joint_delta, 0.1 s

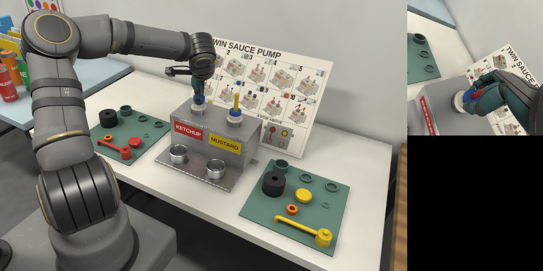R joints -60 49 -80 104 -91 -58 105, 548 69 162, 1 0 -100, 91 42 1, 26, tips 13 19 104, 19 57 104, 6 58 104. Torso joints 535. Base. Camera -136 -322 616, 70 38 -60, 49 -87 2

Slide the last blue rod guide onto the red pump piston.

R501501501500499500501485t501512498i499495499m500494499 B500500500
